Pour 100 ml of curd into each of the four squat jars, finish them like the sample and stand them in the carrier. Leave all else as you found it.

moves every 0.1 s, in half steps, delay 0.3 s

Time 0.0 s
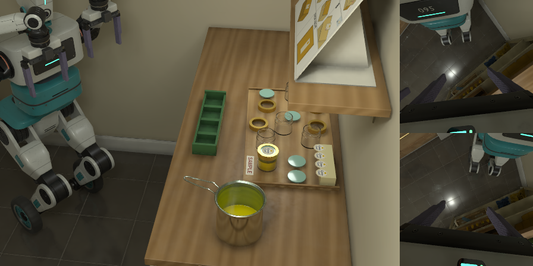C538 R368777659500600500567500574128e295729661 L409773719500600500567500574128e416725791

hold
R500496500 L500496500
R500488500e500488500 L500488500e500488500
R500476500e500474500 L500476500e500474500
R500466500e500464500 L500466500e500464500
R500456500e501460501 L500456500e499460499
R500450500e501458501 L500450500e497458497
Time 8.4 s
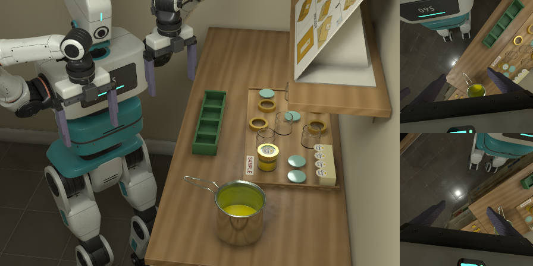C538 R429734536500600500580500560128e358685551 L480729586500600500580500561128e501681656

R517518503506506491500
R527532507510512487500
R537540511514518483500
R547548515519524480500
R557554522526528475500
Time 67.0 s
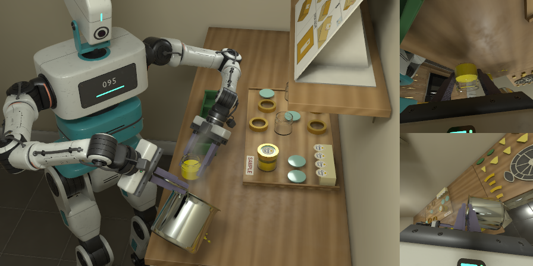C538 R490757508567570524454565440006e381737521 L490817596451571449572500431066e526774705

L500536503
L500524500500500500512
L499512501
hold
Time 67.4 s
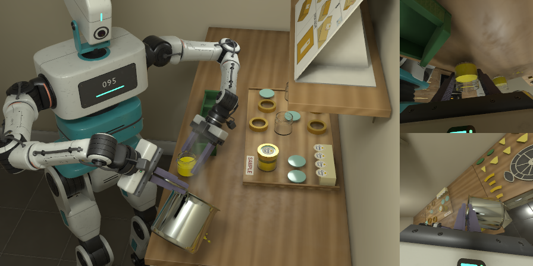C538 R490757508567570524454565440006e381737521 L487824602447571453567501426066e525772709

hold
hold
hold
hold
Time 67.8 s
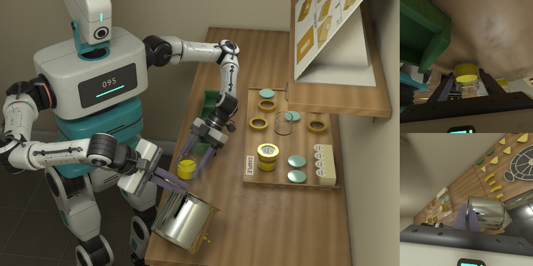C538 R490757508567570524454565440006e381737521 L487826602447571453567500426078e525773709

hold
L500500500
hold
hold
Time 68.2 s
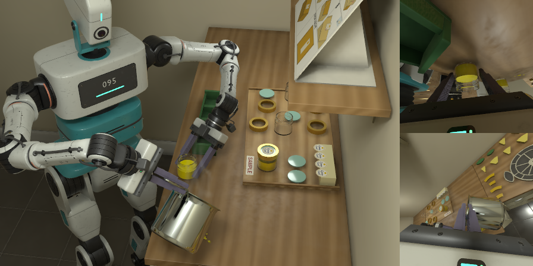C538 R490757508567570524454565440006e381737521 L487826602447571453567501426078e525773709

hold
hold
hold
hold
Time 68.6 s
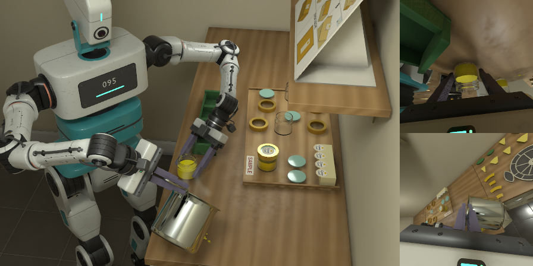C538 R490757508567570524454565440006e381737521 L487826602447571453567501426078e525773709

L507484507
L516466515
L522452521
L526446525500500500508
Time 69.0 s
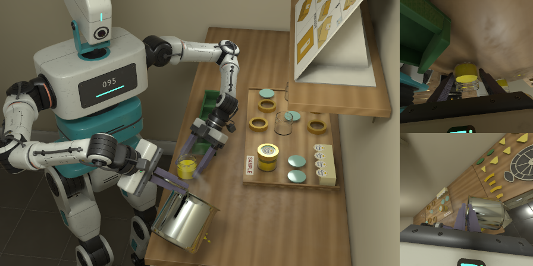C538 R490757508567570524454565440006e381737521 L488825602447571453567500426078e525771709

L525452526500498500500
L526462525500494500500e504330499
L534470528500488500500
L553480537500480500500
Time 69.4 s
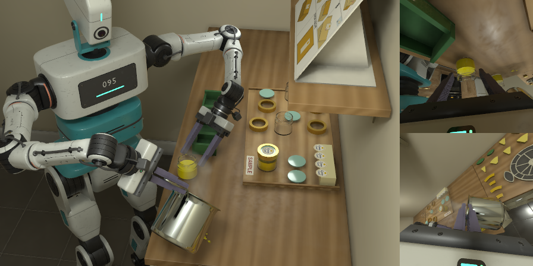C538 R490757508567570524454565440006e381737521 L494814608448571452568500426078e527750713

L566490547499472501500
L575494555497468500500e447454543
L577494561500466500500e443476553
L579494562501464501500e443492553
